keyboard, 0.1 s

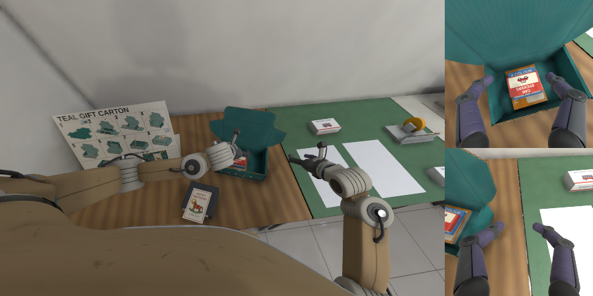R 317 523 322, -4 67 74, 100 3 3, 49, tips 0 -34 146, 0 32 146. L 55 525 366, 27 73 63, 91 3 -42, 93, tips 0 55 146, 0 -54 147. Base. Head 14 55. Camera 656, 0 82 57, 100 0 0

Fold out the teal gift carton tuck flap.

R> a1 L> a10 r8 w1 i3 e7 x5 index 0 4 0
